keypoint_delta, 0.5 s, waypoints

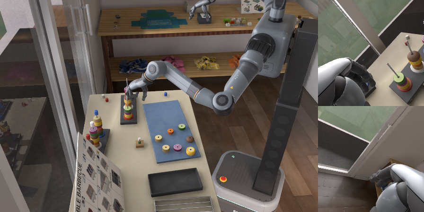R 253 728 1924, 0 100 0, -89 0 46, 96, tips 17 -13 122, 29 106 123, 6 107 125, -18 107 121. L -120 914 1305, -1 100 0, 98 1 -18, 42, tips 16 -17 123, 26 -76 124, 6 -76 125, -13 -40 67. Base. Camera 1121, -1 60 80, 100 1 0

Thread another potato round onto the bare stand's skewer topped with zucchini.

R500500500500500499500500499 L606626390494500491508501508t500500500i500501500m500500500r500500500 B500500500
